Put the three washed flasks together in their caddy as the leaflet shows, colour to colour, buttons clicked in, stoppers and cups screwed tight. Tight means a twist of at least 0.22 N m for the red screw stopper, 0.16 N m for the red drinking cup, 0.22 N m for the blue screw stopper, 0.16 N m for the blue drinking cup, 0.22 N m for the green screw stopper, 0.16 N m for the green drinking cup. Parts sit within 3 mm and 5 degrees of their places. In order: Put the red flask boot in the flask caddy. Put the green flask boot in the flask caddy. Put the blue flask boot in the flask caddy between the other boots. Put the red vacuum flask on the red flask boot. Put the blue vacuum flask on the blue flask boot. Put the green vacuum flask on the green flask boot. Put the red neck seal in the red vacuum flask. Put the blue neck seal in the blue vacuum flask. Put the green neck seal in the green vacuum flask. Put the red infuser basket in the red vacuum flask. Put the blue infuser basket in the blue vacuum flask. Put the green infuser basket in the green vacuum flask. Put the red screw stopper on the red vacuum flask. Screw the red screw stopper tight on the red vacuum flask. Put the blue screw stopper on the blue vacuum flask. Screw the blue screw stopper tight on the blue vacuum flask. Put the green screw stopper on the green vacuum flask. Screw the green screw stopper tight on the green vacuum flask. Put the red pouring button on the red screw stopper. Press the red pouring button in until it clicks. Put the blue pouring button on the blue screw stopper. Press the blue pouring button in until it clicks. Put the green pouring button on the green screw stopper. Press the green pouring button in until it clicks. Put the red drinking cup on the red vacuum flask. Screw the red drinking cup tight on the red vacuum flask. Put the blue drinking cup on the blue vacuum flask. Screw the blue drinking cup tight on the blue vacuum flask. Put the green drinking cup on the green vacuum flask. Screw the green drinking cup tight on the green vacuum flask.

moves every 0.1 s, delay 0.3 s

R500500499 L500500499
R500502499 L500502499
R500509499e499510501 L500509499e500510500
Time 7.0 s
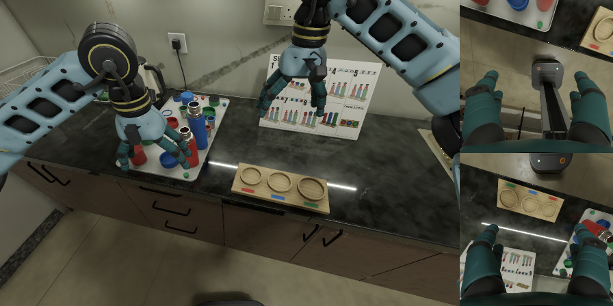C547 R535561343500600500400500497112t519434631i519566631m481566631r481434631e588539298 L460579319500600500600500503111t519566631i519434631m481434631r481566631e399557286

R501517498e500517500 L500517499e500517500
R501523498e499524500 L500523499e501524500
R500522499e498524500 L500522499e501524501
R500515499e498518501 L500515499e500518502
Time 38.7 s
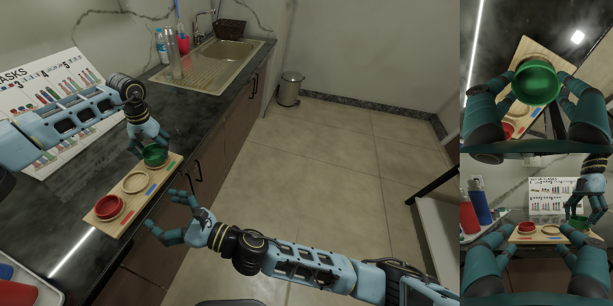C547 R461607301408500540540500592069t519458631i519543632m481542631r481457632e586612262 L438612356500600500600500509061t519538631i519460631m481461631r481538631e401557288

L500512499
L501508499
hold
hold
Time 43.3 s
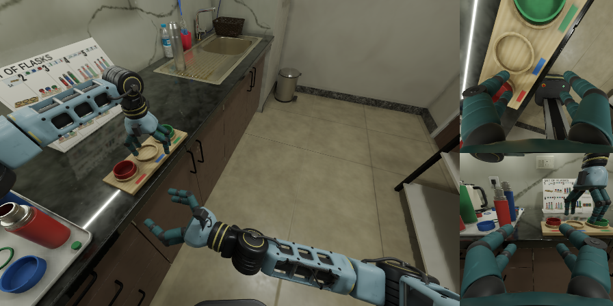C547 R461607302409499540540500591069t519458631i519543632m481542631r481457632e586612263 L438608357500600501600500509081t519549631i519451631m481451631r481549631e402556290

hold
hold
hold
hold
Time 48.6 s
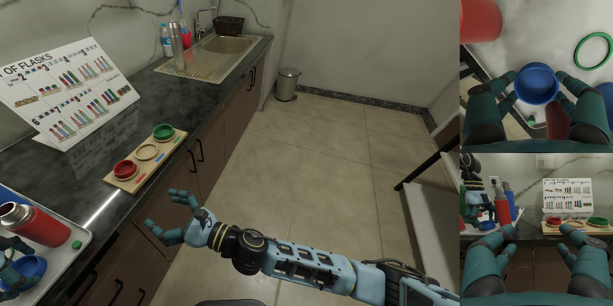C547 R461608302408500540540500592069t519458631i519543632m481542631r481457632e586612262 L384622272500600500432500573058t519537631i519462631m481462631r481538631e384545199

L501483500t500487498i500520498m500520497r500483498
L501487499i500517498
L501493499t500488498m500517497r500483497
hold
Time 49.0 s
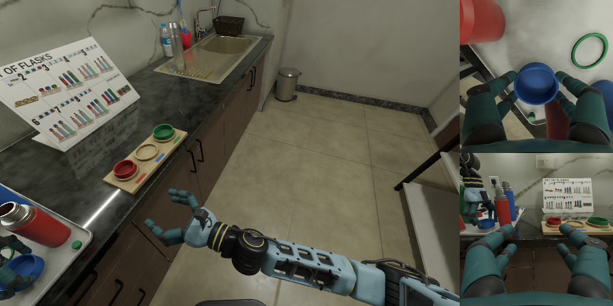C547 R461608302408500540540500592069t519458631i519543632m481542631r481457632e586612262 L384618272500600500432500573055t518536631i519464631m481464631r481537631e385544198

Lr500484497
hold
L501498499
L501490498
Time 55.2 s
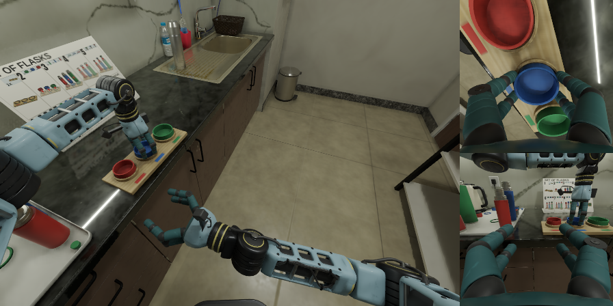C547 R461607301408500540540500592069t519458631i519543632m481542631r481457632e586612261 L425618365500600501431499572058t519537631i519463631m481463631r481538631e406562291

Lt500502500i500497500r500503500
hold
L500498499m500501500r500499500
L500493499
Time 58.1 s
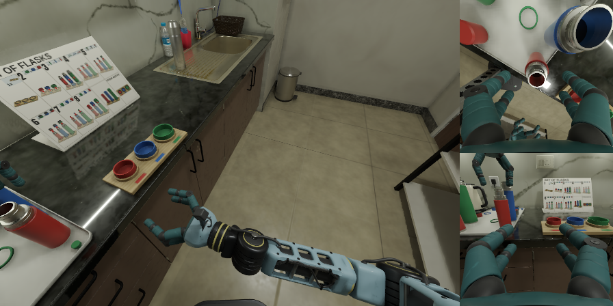C547 R461607302408500540540500592069t519458631i519543632m481542631r481457632e586612262 L390581292500600501478499598078t519547631i519453631m481453631r481547631e375550221

L500530498t500495500i500505500m500504500r500495500
L501528499t500495500i500505500m500504500r500495500
L501527499t500495500i500505500m500504500r500495500
L501524499t500495500i500505500m500504500r500495500
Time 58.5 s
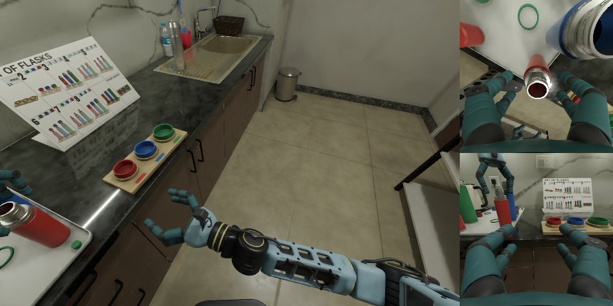C547 R461607302408500540540500592069t519458631i519543632m481542631r481457632e586612262 L389590292500600500479500598067t519541631i519458631m481457631r481542631e376550218

L501519498t500495500i500505500m500504500r500495500
L501510498t500495500i500505500m500505500r500495500
Lt500495500i500505500m500505500r500495500
Lt500495500i500505500m500505500r500495500
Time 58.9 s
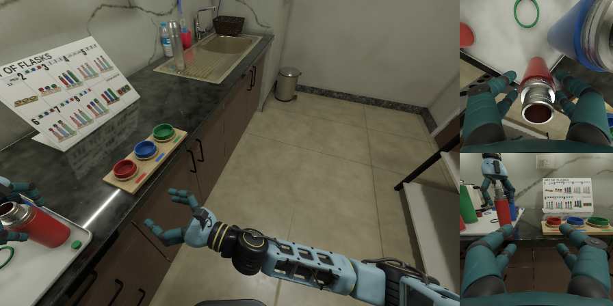C547 R461607302408500540540500592069t519458631i519543632m481542631r481457632e586612262 L389600292500600500479500598056t519535631i519463631m481462631r481537631e376549217

Lt500495500i500505500m500505500r500495500
Lt500495500i500505500m500505500r500500499
Lt500495500i500505500m500505500r500501500
Lt500495500i500505500m500506500
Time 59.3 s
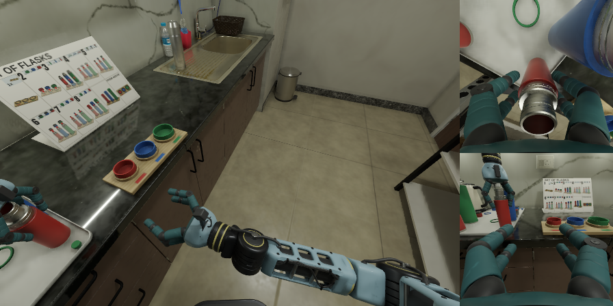C547 R461607302408500540540500592069t519458631i519543632m481542631r481457632e586612262 L389601291500600500479500598045t519529631i519468631m481467631r481532631e376549216

Lt499500500i500505500m500501500
Lt500501500i500506500
Lt500494498i500506498m500508498r500493499
L501495500t500485496i500516495m500520495r500481496
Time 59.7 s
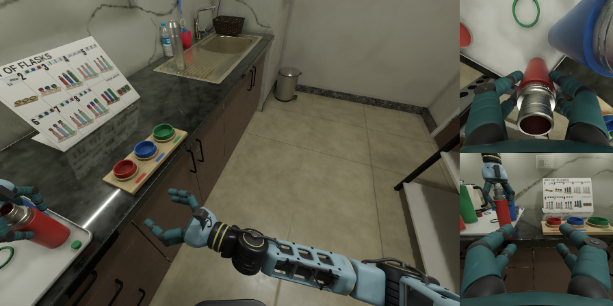C547 R461607302408500540540500592069t519458631i519543632m481542631r481457632e586612262 L389601291500600500479500598037t519527631i519473631m481470632r481533631e376549216

L501490500t500479493i500525490m500529490r500470491
L501483500t500486496i500518494m500523493r500478494
L501481499
L501485499i500518494m500525492r500478494e499503502
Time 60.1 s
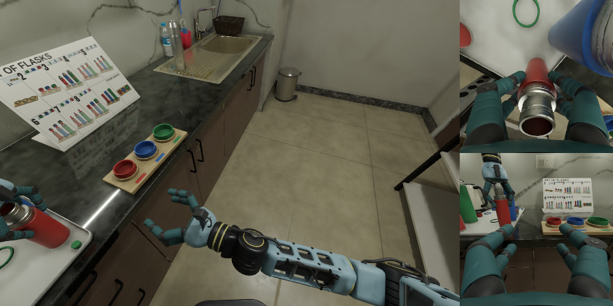C547 R461607302408500540540500592069t519458631i519543632m481542631r481457632e586612262 L389599292500600500479500598029t519523630i519477630m481471631r481530631e376549216

Lt499486495i500521492m500528490r500475492e499505501
Lt499484495i500524491m500531489r500472491
Lt499483494i500525490m500532488r500471490
hold
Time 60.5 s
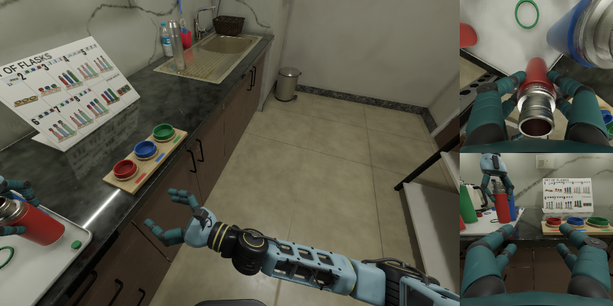C547 R461607302408500540540500592069t519458631i519543632m481542631r481457632e586612262 L389595292500600500479500598029t519523630i519477630m481471631r481530631e376550217

L502498500m500531488
L504495504
L508492510
L513489521
L518487531
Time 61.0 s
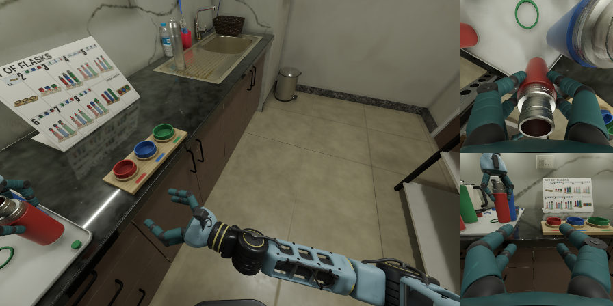C547 R461607302408500540540500592069t519458631i519543632m481542631r481457632e586612262 L389594292500600500479500598028t519523630i519478630m481471631r481530631e376550218

L524486543
L529485552
L533485558
L534485560501501500500
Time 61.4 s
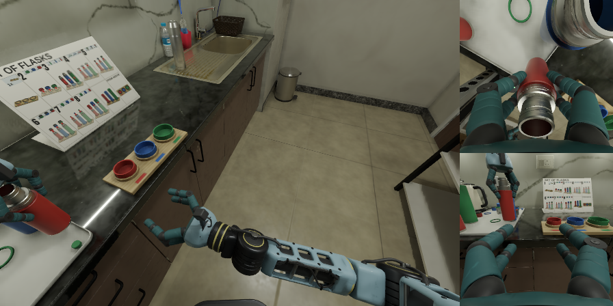C547 R461607302409500540540500591069t519458631i519543632m481542631r481457632e586612262 L394590303500600499479500598028t519523630i519478630m481471631r481530631e374551231

L534489560
L533492557
L529497550
L524501541e523496539
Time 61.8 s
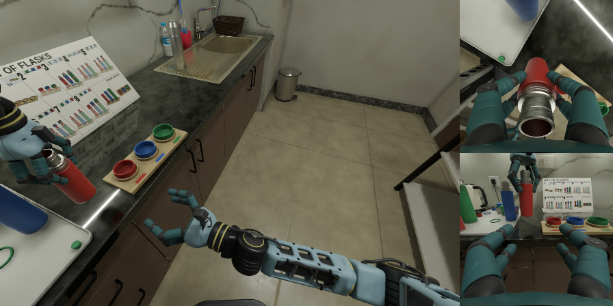C547 R461607301409500540540500591069t519458631i519543632m481542631r481457632e586612261 L404586321500600499479501598028t519523630i519478630m481471631r481530631e378551257

L517506528
L510508517
L505506507
hold
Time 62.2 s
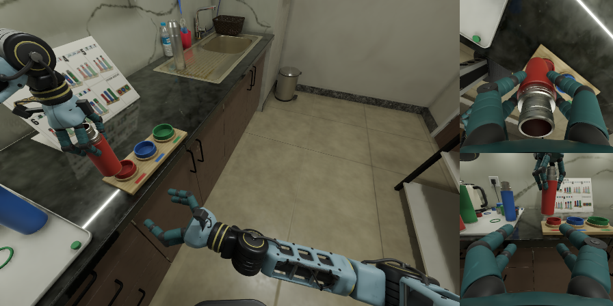C547 R461607301409500540540500591069t519458631i519543632m481542631r481457632e586612261 L414586340500600499480501598028t519523630i519478630m481471631r481530631e386551272

hold
hold
hold
hold
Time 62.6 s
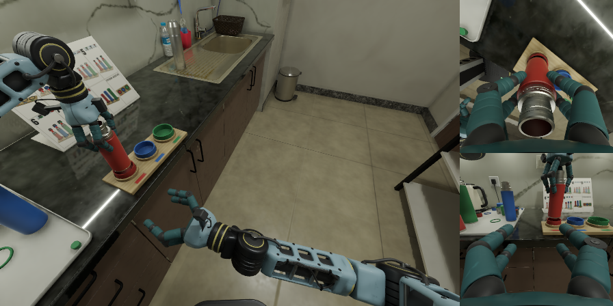C547 R461607301408500540540500592069t519458631i519543632m481542631r481457632e586612261 L415588342500600500480500598028t519523630i519478630m481471631r481530631e387551274

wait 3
L499502499500500499500
L497507499500500498500
L497511499500500498500
L499513499
L500514499500500499500
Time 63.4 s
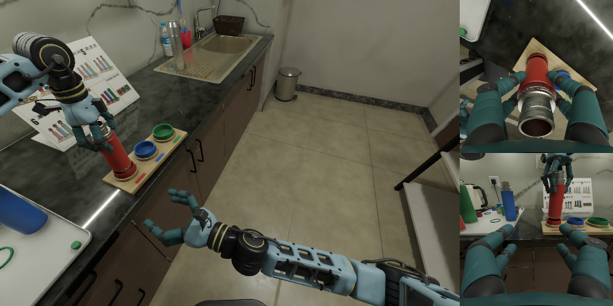C547 R461607301408500540540500592069t519458631i519543632m481542631r481457632e586612261 L415588342501600500480500598028t519523630i519478630m481471631r481530631e386552273

L501514499
L501511499
L501507498
L501503499
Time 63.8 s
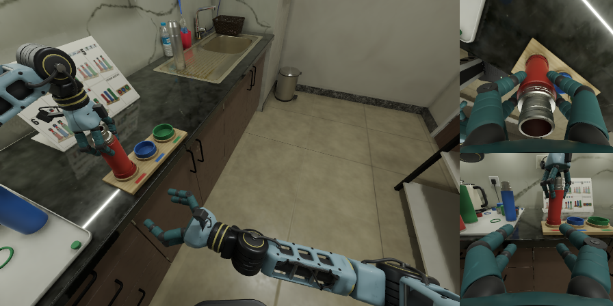C547 R461607301408500540540500592069t519458631i519543632m481542631r481457632e586612261 L414594343503600500480501598028t519523630i519478630m481471631r481530631e386553272

hold
Lt499484495i501524490m501531488r501470489
hold
hold
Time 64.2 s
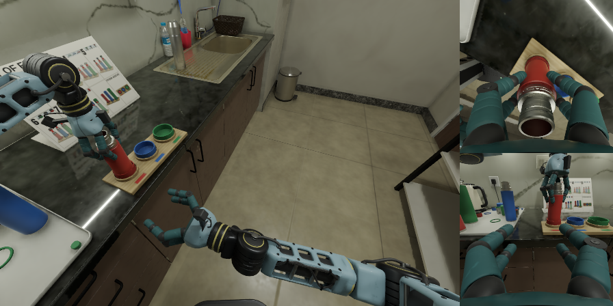C547 R461607301408500540540500592069t519458631i519543632m481542631r481457632e586612261 L414596343503600500480501598029t519523630i519478630m481471631r481530631e386554272

Lt499492498i500512496m500516496r500484496
Lt501500500i500500501m500501500r500501500
Lt500502500i500498500m500498500r500502500
L501499499t500504500i500496500m500496500r500504500
Lt499512500i500487500m500490500r500510500
Lt499527500i500472499m500476499r500524499
Li500475500m500481500r500520500
Lt500515501i500484500m500488500r500510500
Lt500504500m500497500
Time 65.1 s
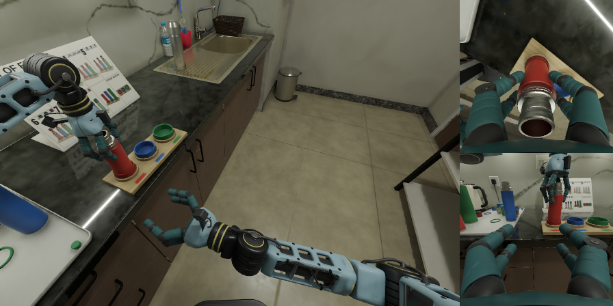C547 R461607301408500540540500592069t519458631i519543632m481542631r481457632e586612261 L414596343503600500480501598053t519535631i519466631m481461632r481540631e386554272

hold
hold
hold
L501494499
L501486499
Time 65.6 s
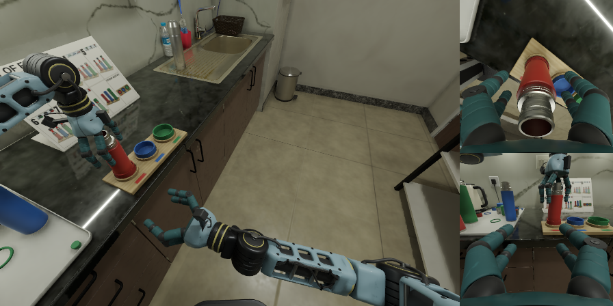C547 R461607301408500540540500592069t519458631i519543632m481542631r481457632e586612261 L414596343503600500480501598084t519550631i519450631m481449631r481551631e386554272

L502475499
L502465498500500501500
L502459499
L501457499500500501500
L499462496
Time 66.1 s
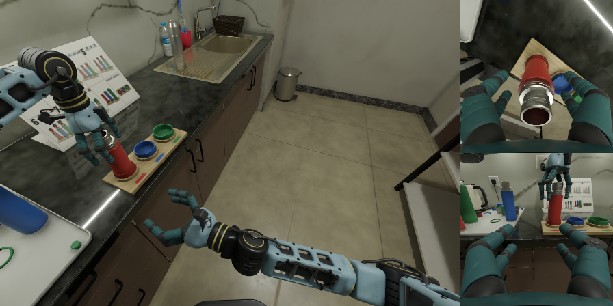C547 R461607301408500540540500592069t519458631i519543632m481542631r481457632e586612261 L414589342503600500480501598084t519550631i519450631m481449631r481550631e386552273

L494470491e499485497
L485481482500500501500e491489486
L475491470e482495472
L465500459500500501500
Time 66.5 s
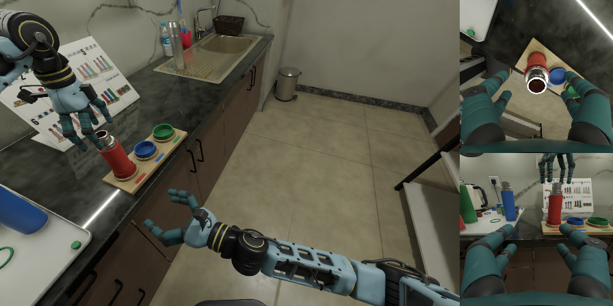C547 R461607301408500540540500592069t519458631i519543632m481542631r481457632e586612261 L413575341502600500480500598084t519550631i519450631m481449631r481550631e387547274

L458506451
L454508447499501501500
L452507446
L451501447499500501500
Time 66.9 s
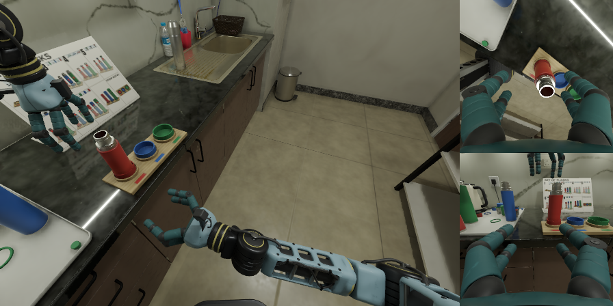C547 R461607301408500540540500592069t519458631i519543632m481542631r481457632e586612261 L404574331501600501480499598084t519550631i519450631m481449631r481550631e379547260

L449493450499500501500
L453487459
L462487472
Re499501500 L470489482e500496487
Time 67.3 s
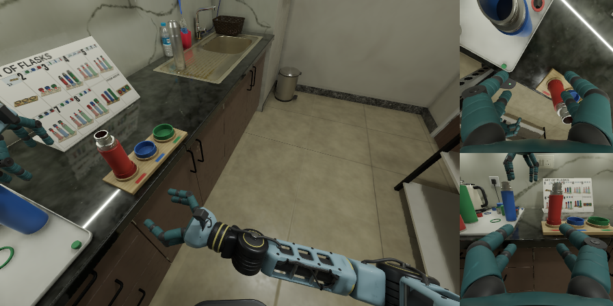C547 R461607301408500540540500592069t519458631i519543632m481542631r481457632e586612262 L387576313500600501480499598084t519550631i519450631m481449631r481550631e374550240

L475491488e501493491
L479495491e502493492
L484498494
L491501496
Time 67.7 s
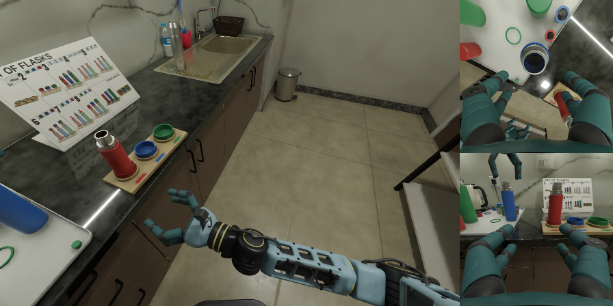C547 R461607302408500540540500592069t519458631i519543632m481542631r481457632e586612261 L372571302500600500481500598084t519550631i519450631m481449631r481550631e374549233

hold
hold
hold
hold
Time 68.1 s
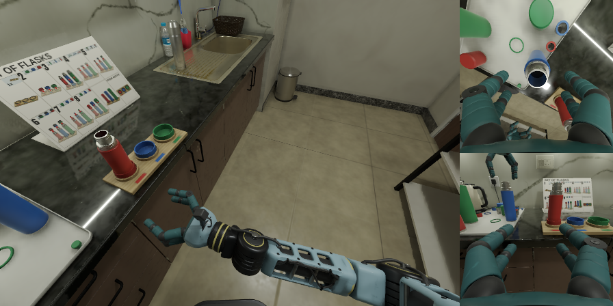C547 R461607302408500540540500592069t519458631i519543632m481542631r481457632e586612262 L367571301500600500481500598084t519550631i519450631m481449631r481550631e374548232

L501501499t500498500i500501500r500499500
L502512500t500494500i500505500m500504500r500495500
L503524501
L503530500t500494500i500505500r500495500
L502530499t500494500i500505500m500504500r500495500
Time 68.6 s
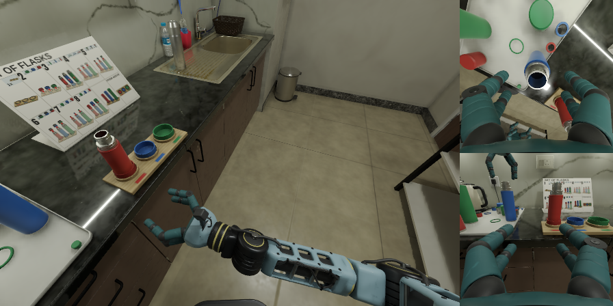C547 R461607302408500540540500592069t519458631i519543632m481542631r481457632e586612261 L367572301500600500481500598083t519549631i519450631m481449631r481550631e374547231

L501530499t500495500i500505500m500504500r500495500
L501529499t500495500i500505500m500504500r500495500
L501524499501500500500t500495500i500505500m500504500r500495500
L501518499t500495500i500505500m500504500r500495500
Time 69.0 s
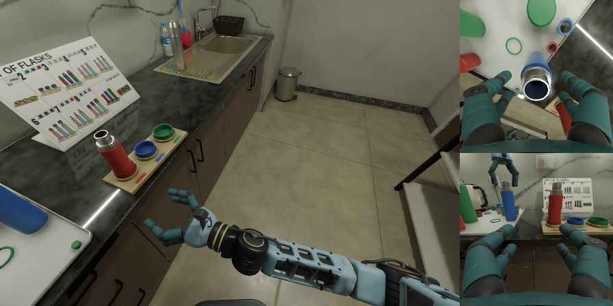C547 R461607302408500540540500592069t519458631i519543632m481542631r481457632e586612262 L368584301500600499481500598068t519541631i519456631m481454631r481544631e374546228

L501510499t500495500i500505500m500504500r500495500
Lt500495500i500505500m500504500r500495500
Lt500495500i500505500m500504500r500495500
L501499499t500495500i500505500m500505500r500495500
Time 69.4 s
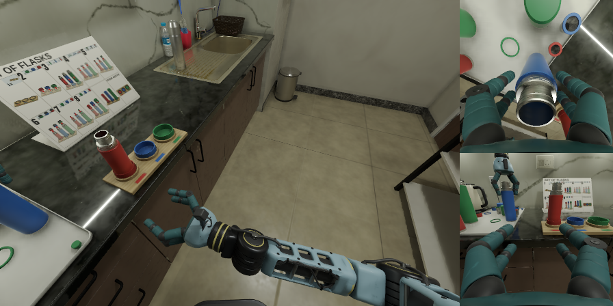C547 R461607302408500540540500592069t519458631i519543632m481542631r481457632e586612262 L368592302500600500481500598057t519535631i519462631m481459631r481538631e375546226

Lt500498500i500505500m500505500r500495500
Lt500501500i500505500m500505500r500495500
Li500500499m500505500r500495500
Li500499500m500505500r500499500
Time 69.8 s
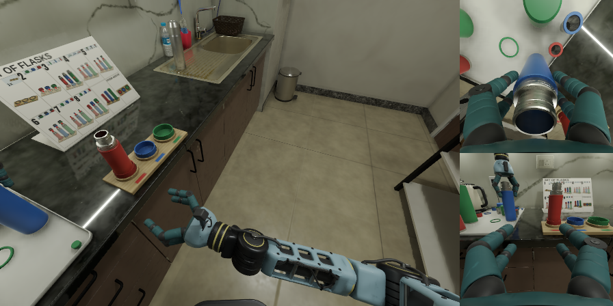C547 R461607302408500540540500592069t519458631i519543632m481542631r481457632e586612261 L368592302500600500481500598048t519531631i519466631m481463631r481533631e375546226

Li500501500m500501500
Lt500492499i500513498m500511498r500488498
L501494499t500484496i500524494m500523494r500476493
L501489499t500479494i500531490m500531490r500468489
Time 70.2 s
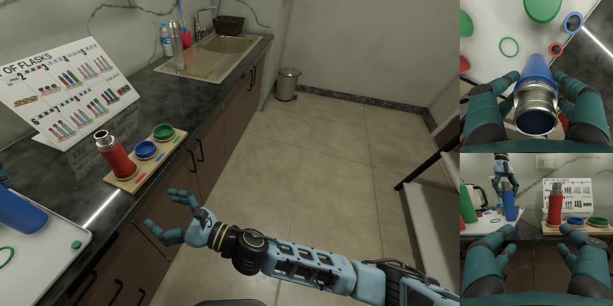C547 R461607302408500540540500592069t519458631i519543632m481542631r481457632e586612261 L368592302500600500481500598050t519533631i519466631m481466632r481532631e375546226

L501483499
L501481498i500530490
L502485499i500531490r500471490
L502492499
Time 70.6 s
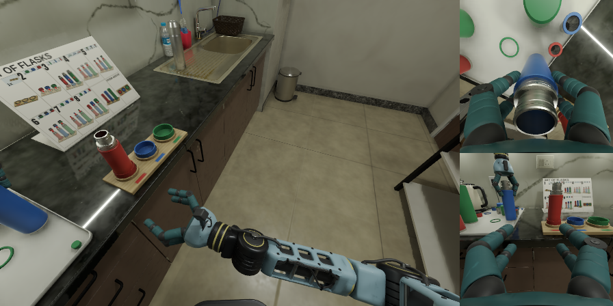C547 R461607302408500540540500592069t519458631i519543632m481542631r481457632e586612261 L368590302500600500481500598043t519529630i519469631m481469631r481529631e375546226

Lt499483496
L501498499
hold
L502498499
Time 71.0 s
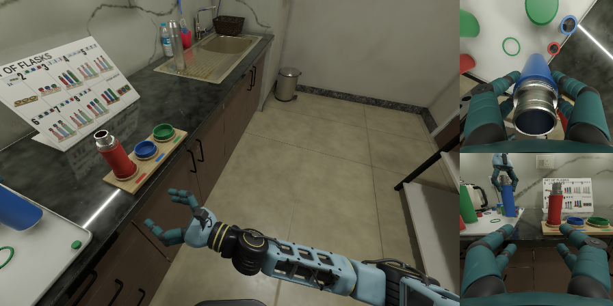C547 R461607302408500540540500592069t519458631i519543632m481542631r481457632e586612261 L368586301500600500481500598043t519529630i519469631m481469631r481529631e375546227

L507496501
L514494503
L526492507
L537491511500499500500
L550490516
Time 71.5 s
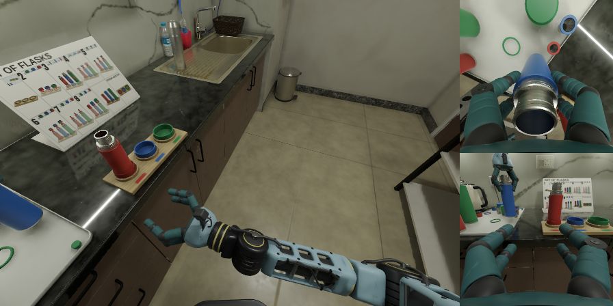C547 R461607302408500540540500592069t519458631i519543632m481542631r481457632e586612261 L369585302500600500481500598043t519529630i519469631m481469631r481529631e375546227

L559490520500498499500
L566491523
L569491524500498499500
L571491524e511516557
